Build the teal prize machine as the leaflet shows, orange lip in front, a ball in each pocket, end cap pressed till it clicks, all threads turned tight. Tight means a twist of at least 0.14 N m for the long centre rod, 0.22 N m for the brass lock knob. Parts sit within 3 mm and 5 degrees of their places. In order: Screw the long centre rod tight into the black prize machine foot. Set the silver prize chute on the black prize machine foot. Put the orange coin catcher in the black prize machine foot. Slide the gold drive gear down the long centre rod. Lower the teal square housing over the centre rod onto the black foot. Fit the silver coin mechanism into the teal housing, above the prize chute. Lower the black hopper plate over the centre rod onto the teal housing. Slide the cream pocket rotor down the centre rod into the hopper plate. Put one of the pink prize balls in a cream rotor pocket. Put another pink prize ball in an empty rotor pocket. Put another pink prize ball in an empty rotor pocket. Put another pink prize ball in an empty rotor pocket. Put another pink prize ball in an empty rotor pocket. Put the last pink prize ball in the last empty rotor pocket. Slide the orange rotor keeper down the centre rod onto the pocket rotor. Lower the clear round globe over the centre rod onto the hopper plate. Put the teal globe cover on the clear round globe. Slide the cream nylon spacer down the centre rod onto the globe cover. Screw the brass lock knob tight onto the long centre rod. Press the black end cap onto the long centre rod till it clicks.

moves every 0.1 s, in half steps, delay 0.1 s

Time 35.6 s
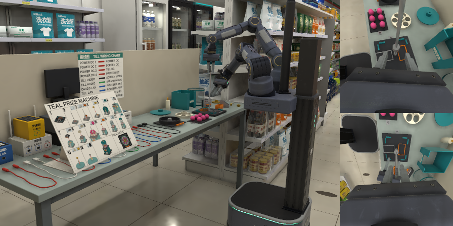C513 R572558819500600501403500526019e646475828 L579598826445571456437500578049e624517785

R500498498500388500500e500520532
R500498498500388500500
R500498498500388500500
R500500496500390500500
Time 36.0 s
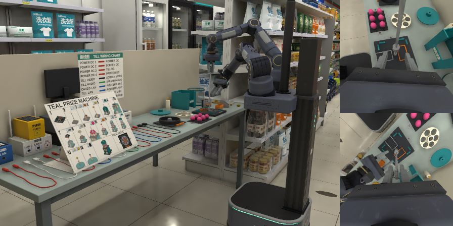C513 R572558820500600500416500445019e646479835 L579598826445571456437500578049e624516785

R500498496500392500500
R502498496500398500500
R502500496500436500500
hold
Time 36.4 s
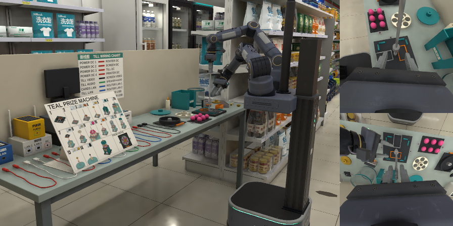C513 R572558819500600500477500403019e646482838 L579598826445571456437500578049e624516785

R500498498500496500500
R500498498500500500481
hold
hold
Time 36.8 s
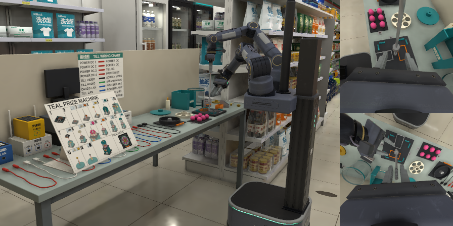C513 R572558819500600500481500402019e646482838 L579598826445571456437500578049e624516785

hold
hold
hold
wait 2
R500498496500546500500
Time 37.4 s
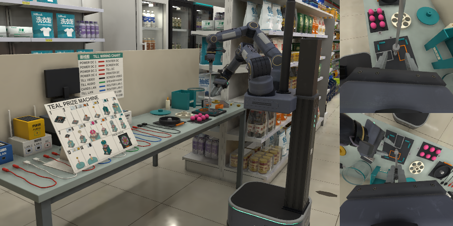C513 R572558819500600500481500402007e646482838 L579598826445571456437500578049e624516785

R500498496500592500500
R500498498500610500500
R502498498500612500500
R502498498502610500500
